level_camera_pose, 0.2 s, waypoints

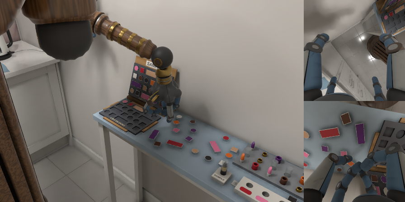R 68 642 941, 11 99 9, -21 -7 98, 25, tips 0 -22 179, 34 0 132, 0 22 179, 17 0 149. L -385 381 1321, 0 100 0, 89 0 -46, 195, tips 0 110 179, 110 0 179, 0 -110 179, -110 0 179. Base. Camera 709, 0 52 86, 100 0 0
R517660485511599509479493598025t500500500i500500500m500500500r500500500 L404595580500600500589500454195t500500500i500500500m500500500r500500500 B500500500

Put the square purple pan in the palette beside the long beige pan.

R523661479512599510464495593025
